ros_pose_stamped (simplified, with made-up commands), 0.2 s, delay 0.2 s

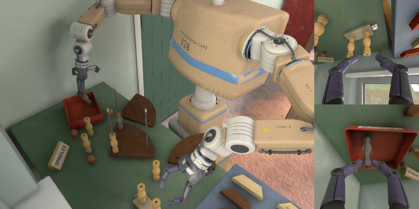R 506 -361 111, 25 -4 -97, 14 99 0, 18, tips 0 -17 145, 0 18 146. L 471 324 143, 63 -14 -77, 22 98 0, 42, tips 0 30 146, 0 -29 147. Base. Camera 687 590 802, -42 -62 -66, -83 56 0
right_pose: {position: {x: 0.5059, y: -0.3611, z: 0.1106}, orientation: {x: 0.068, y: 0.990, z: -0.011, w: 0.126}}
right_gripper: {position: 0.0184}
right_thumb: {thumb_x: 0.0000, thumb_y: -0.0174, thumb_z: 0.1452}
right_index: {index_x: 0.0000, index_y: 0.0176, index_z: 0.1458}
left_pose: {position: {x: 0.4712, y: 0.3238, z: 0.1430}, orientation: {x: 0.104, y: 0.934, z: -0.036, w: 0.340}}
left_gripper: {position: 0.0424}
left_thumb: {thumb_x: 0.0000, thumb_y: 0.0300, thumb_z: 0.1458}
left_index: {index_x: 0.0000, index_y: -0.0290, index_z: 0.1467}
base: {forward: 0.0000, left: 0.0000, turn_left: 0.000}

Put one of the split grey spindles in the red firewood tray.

right_pose: {position: {x: 0.5238, y: -0.3631, z: 0.0862}, orientation: {x: 0.067, y: 0.989, z: -0.010, w: 0.129}}
right_gripper: {position: 0.0034}
right_thumb: {thumb_x: 0.0000, thumb_y: 0.0012, thumb_z: 0.1374}
right_index: {index_x: 0.0000, index_y: -0.0091, index_z: 0.1330}
left_pose: {position: {x: 0.4712, y: 0.3239, z: 0.1430}, orientation: {x: 0.104, y: 0.934, z: -0.037, w: 0.340}}
left_thumb: {thumb_x: 0.0000, thumb_y: 0.0301, thumb_z: 0.1458}
left_index: {index_x: 0.0000, index_y: -0.0283, index_z: 0.1467}
